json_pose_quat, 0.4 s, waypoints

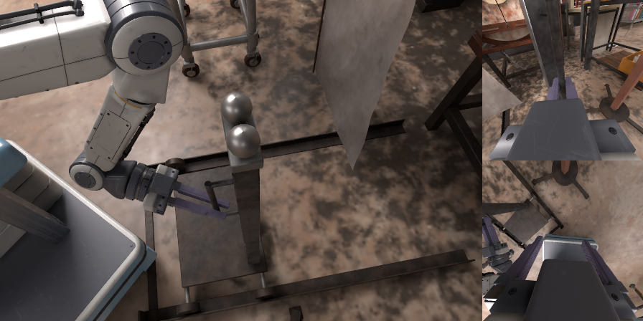R 600 106 764, 0 0 -100, 0 -100 0, 80. L 581 405 591, 90 33 -29, 34 -94 0, 12. Camera 755 274 1186, -30 35 -88, 82 57 -5
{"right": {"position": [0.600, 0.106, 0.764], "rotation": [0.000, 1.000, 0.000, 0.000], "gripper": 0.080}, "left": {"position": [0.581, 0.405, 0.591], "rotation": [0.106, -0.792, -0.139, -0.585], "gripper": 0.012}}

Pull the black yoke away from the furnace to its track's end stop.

{"left": {"position": [0.527, 0.350, 0.592], "rotation": [0.105, -0.792, -0.138, -0.586], "gripper": 0.000}}
